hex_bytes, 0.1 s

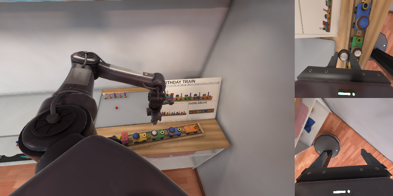R 408 449 -167, 0 100 0, 74 0 -67, 110. L 40 603 360, 0 100 0, 17 0 -99, 36. Base. Head 42 48. Camera 721, 0 74 67, 100 0 0

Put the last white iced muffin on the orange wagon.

80080080080080080000094D85C7FD800800800B15800800800800800
